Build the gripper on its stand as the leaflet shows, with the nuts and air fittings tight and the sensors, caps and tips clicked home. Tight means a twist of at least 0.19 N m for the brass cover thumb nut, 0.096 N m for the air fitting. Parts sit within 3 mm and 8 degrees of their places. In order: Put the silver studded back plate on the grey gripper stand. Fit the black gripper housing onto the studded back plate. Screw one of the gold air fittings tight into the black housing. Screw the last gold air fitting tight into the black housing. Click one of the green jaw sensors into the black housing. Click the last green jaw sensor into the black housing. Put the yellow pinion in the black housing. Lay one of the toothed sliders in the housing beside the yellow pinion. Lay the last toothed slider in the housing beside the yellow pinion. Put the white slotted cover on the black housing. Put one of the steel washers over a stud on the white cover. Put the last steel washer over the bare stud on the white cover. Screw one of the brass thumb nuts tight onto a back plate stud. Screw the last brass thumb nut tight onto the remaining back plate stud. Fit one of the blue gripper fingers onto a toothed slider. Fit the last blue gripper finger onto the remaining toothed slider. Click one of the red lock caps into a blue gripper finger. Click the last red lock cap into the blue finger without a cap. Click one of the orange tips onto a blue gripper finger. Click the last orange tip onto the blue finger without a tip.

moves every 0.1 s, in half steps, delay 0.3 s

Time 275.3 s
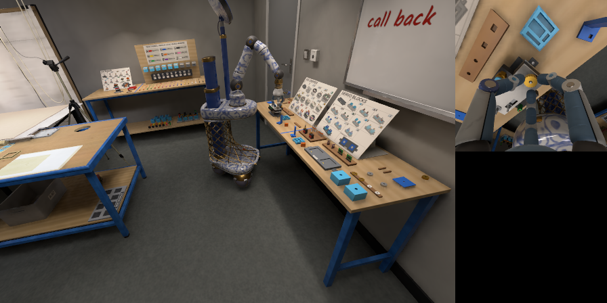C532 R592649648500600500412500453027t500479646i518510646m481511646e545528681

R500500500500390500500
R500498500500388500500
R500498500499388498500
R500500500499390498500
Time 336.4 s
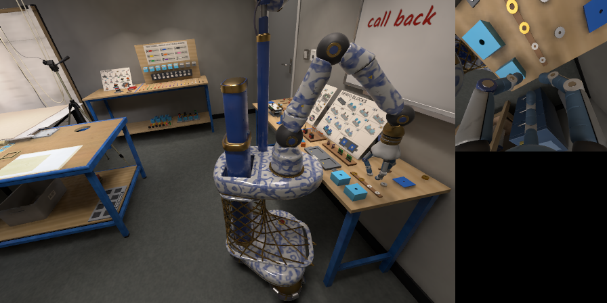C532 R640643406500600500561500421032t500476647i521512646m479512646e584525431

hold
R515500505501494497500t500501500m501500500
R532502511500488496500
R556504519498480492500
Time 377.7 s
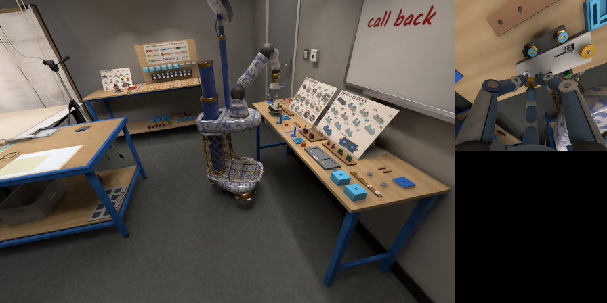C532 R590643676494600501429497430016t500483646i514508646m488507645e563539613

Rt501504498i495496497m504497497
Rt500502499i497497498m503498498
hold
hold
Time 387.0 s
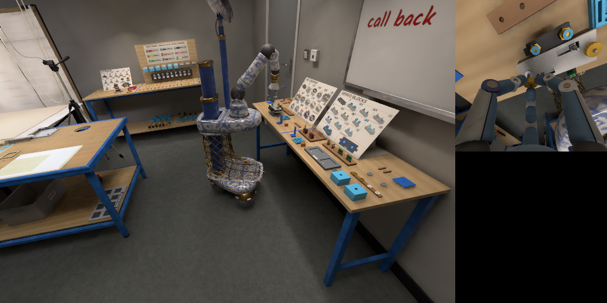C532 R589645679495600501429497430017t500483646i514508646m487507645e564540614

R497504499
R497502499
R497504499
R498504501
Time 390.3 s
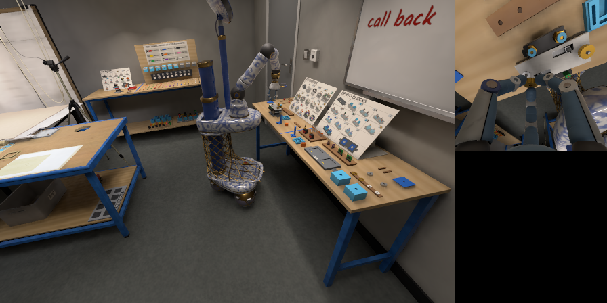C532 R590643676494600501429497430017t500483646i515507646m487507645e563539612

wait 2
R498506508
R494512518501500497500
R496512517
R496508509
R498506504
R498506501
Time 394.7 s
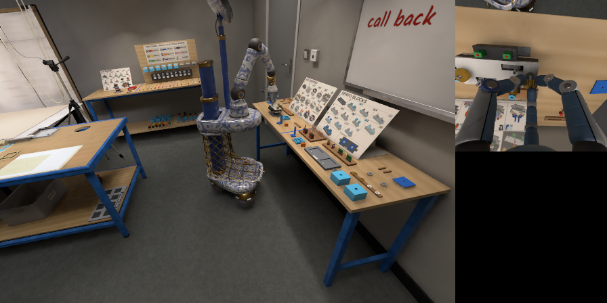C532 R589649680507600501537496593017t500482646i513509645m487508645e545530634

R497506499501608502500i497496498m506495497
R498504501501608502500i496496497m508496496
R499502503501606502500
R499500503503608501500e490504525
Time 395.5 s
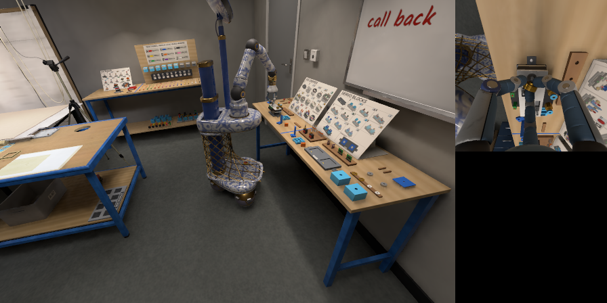C532 R588650679502600494591496458014t500483645i510506644m485506646e541532644

R500502500500606500500
R500500500501606502500
R500500500503606501500
R500502500500606500500
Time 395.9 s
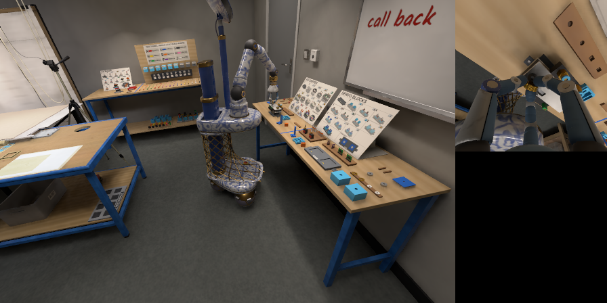C532 R588650679497600495531496405014t500483645i511507645m486507646e539533648

R500500500501602502500i495500498
R500500500501580502500
R500500500500556500500
R500500500500530500500m507497497
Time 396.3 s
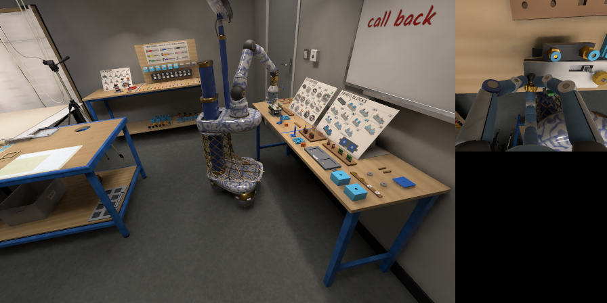C532 R588650679495600500452497412013t500485645i511506644m487506645e537533651

Ri495501499
hold
Rt500501500m508498496
Ri495501498
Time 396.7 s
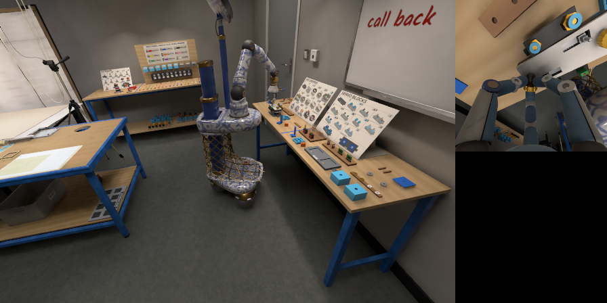C532 R588650679496600502419498442012t500485645i511506644m487506645e535533652

hold
Rm508497496
Ri495502498
hold
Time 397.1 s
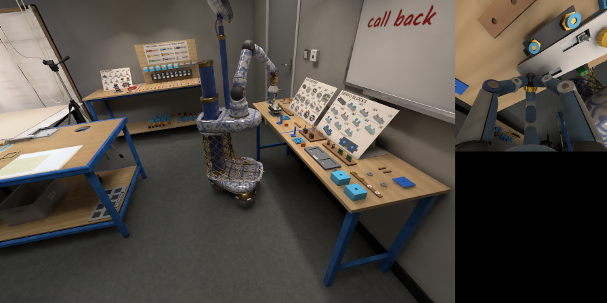C532 R588650679496600502419498442012t500485645i511506645m487506645e535533652

Ri494502498
Ri496501499m506498498
Rt500501500i499500500m502499499
Rt500499500i501500500m499500500
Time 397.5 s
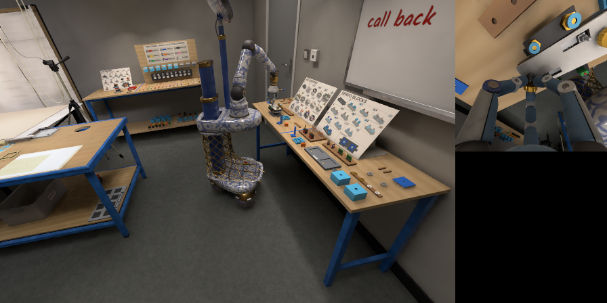C532 R588650679496600502419498442012t500485645i510507644m487506645e535533652

Rt500498500m499501500
Rt500497500i502501500m499501500
Rt500497500i502502500m498501499
Ri502502500m498501499
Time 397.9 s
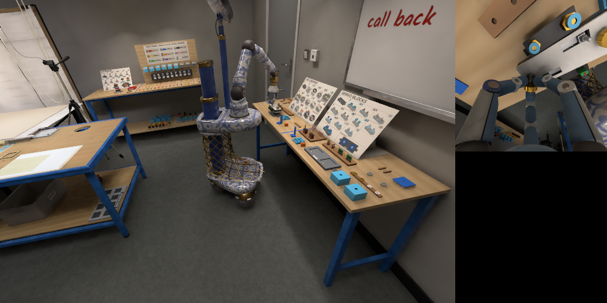C532 R588650679496600502419498442013t500485645i511506645m486507646e535533652

hold
R502500499500498500500i501501500
R503494498497484495500t500499501i503502501m499501501
R502490496496464490500t500498501i504502501m499502501
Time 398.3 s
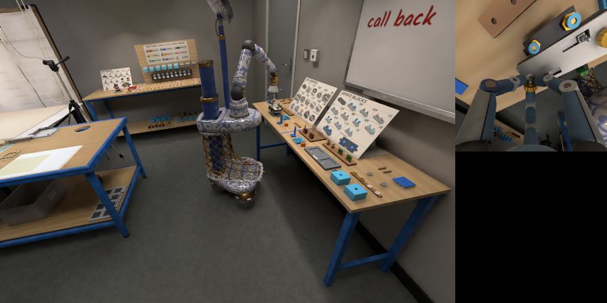C532 R588650679496600502419498442019t500482645i513508645m484508645e535533652

R501492497499432491500m499502501
R502498499500404496500
R502500499499392498500
R500498500500390500500
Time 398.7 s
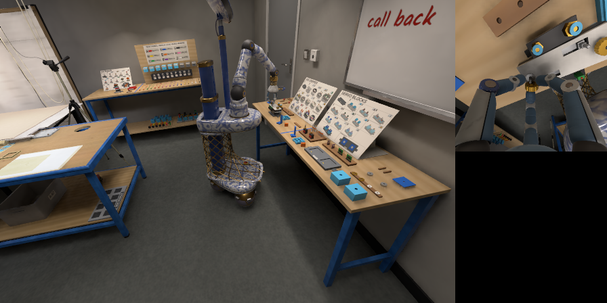C532 R589649679499600500427500431023t500480646i516510645m482509646e534532651

R500498500500390500500
R500500500501388497500t500499500
R500500500501388497500
R499498498500390500500
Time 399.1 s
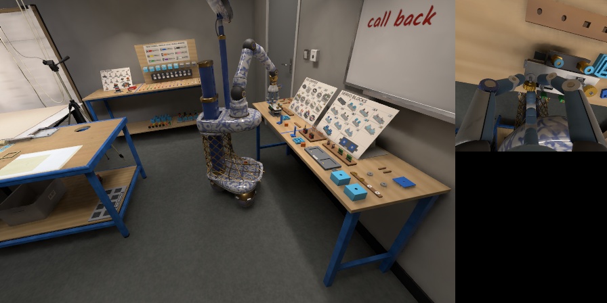C532 R589649679500600500497500400026t500479646i517510645m482511646e537531647

R500498500500390500500
R500500500500390500500
R500500500499390498500i501500501
R500500500499390498500m499500500
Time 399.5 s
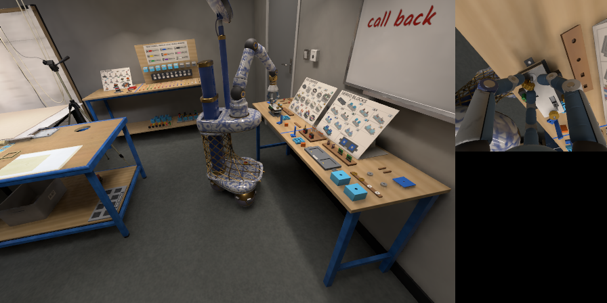C532 R589649679500600500573500432026t500479646i517510646m482511646e540531643

R500500500500390500500
R500500500500390500500i501500500
R502500499500390500500
R500500500500388500500
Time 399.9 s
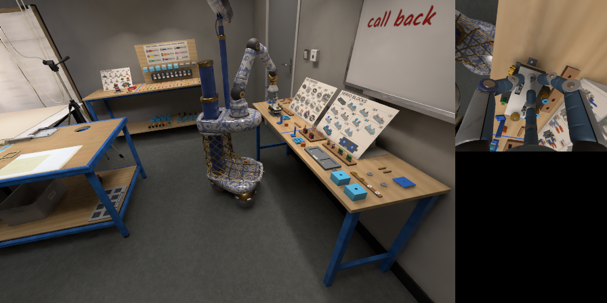C532 R589649679501600500600499510027t500479646i518511646m482511646e543531639

R500500500499388498500
R500500500499390498500
R500500500500390500500
R500500500500390500500
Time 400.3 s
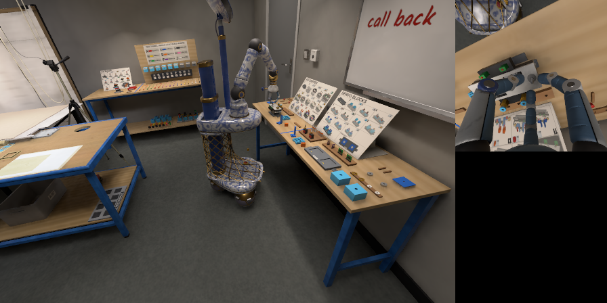C532 R589649679500600500558500581028t500479646i519511646m481511646e546531635

R500500500499390498500
R500500500499390498500
R499500498500390500500
R499500498500390500500
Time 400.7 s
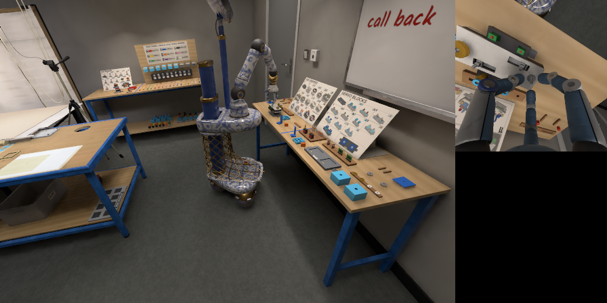C532 R589649679500600500478500597028t500479646i519511646m481511646e550532631

R500500500499390498500e516508483
R500500500499388498500
R500500500499388498500
R500500500500392500500
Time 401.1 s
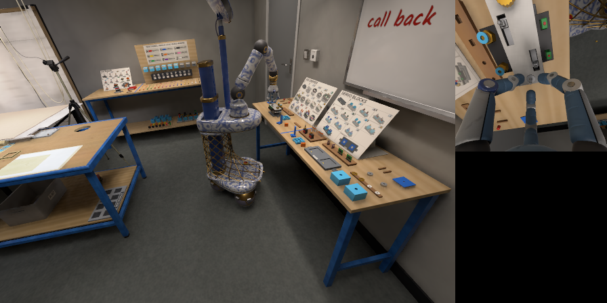C532 R589649679500600500412500548028t500479646i519511646m481511646e554534626

R500502500498400501500
R500506500500414500500t500502500i498499500m502499500
R500508500500444500500t500504500i496498500m504498500
R500508500500472500500
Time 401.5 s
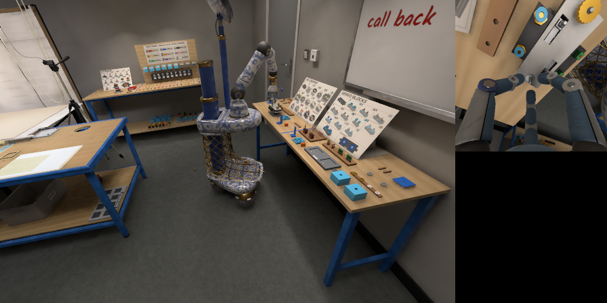C532 R589649680500600500406500466028t500479646i519511646m481511646e559536622

R500504500500490500500t500499500i499500500m501500500
Rt500503499i495498498m504498498
Rt500501500i499499500m501499500
Ri498499499m502499499
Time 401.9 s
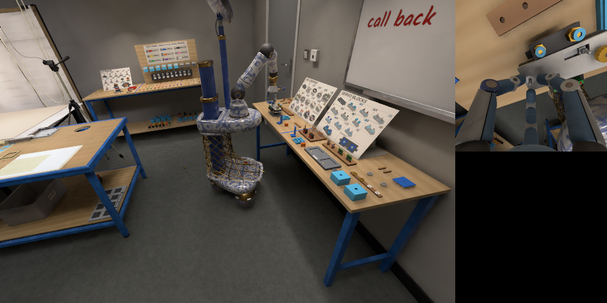C532 R589651680500600500431500428021t500482646i516509646m484509646e563539619

Rt500503499i495497498m506497498
Rt500507497i490494495m510494495
Rt500499500i501501501m499501501
Rt500501500i500500501m500500501
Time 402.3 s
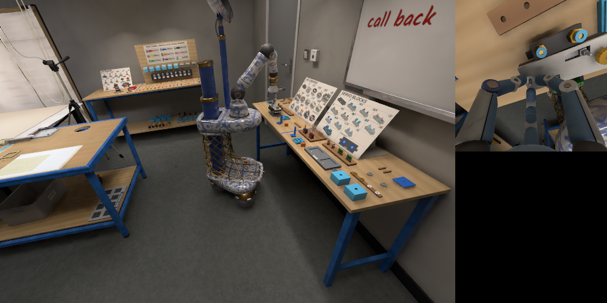C532 R589651680500600500431500427018t500483646i514508646m485508646e563539619

R500500500500514500500t500496503i506504504m494504504
R500500500500536500500t500498502m496502502
R500500500500562500500
R499500498500588500500
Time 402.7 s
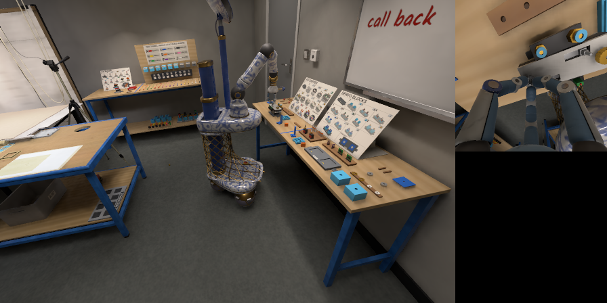C532 R589651680500600500431500427011t500485645i511506645m489506645e563539619

R500498500500602500500i501500500
R498498501500606500500
R500500500502606499500
R500500500502606499500
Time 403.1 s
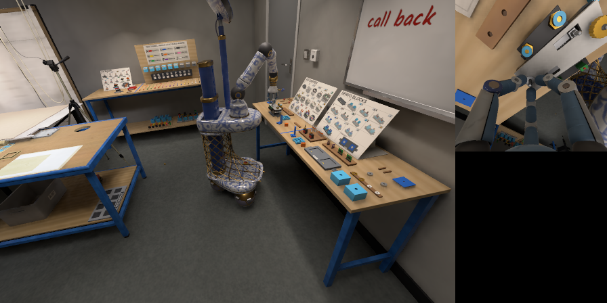C532 R589651679500600500406500465017t500483647i514508647m486508647e560537622

R499500498501606502500
R500498500501606502500
R500498500500606500500
R500500500500606500500
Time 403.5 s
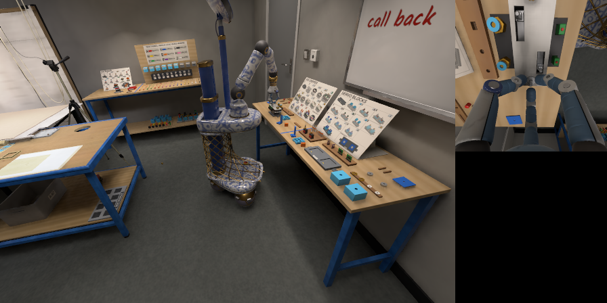C532 R589651679500600500410500544018t500483647i514508647m485508647e555534627

R500500500501606502500
R500500500501606502500
R500498500501606502500
R500498500500604500500
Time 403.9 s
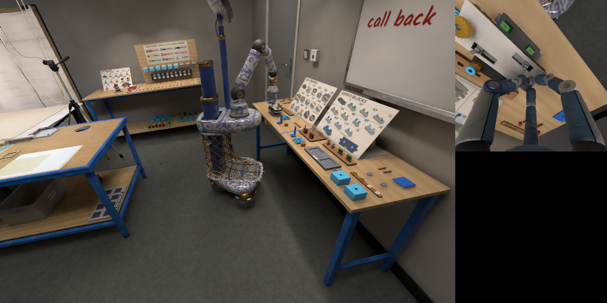C532 R589651679500600500470500596018t500483647i514508647m485508647e551533632

R499500498500604500500
R500500500501606502500
R500500500501606502500
R500500500501606502500
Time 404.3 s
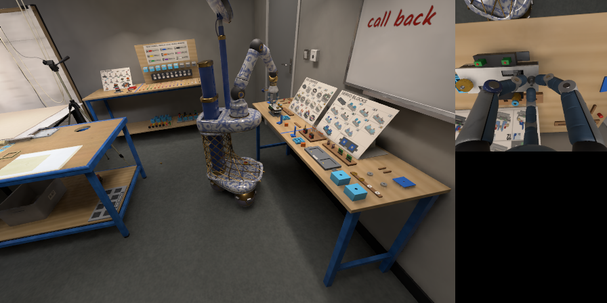C532 R589651679500600500549500587018t500483647i514508647m485508647e547532636

R500500500500606500500
R499500498500606500500
R500500500501606502500
R500498500501606502500e481502523
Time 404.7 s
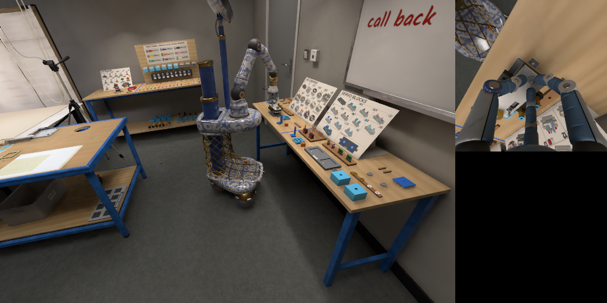C532 R589651679500600500597500525018t500483647i514508647m485508647e544532639

R500498500501606502500
R498500501500604500500
R499500498498604501500
R499500498499606503500
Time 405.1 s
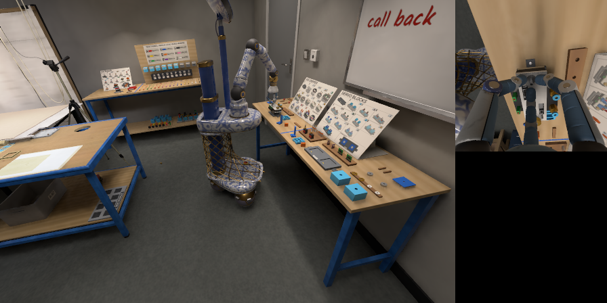C532 R589651679500600500584500446018t500483647i514508647m485508647e541532644

R500500500501606502500
R500500500500606500500
R499500498498606501500
R499500498499606503500
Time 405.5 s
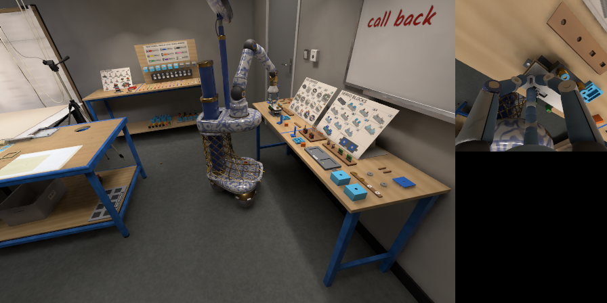C532 R589651679500600500519500402018t500483647i514508647m486508646e537532648

R500500500500590500500
R500502500500566500500
R500500500500540500500e488506519
R500500500500516500500
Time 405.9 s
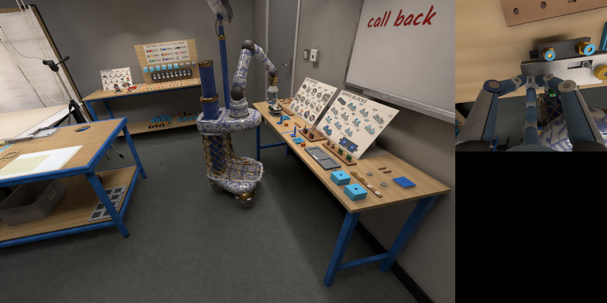C532 R589651679500600500442500419018t500483647i514508647m486508646e534533652

hold
hold
hold
hold
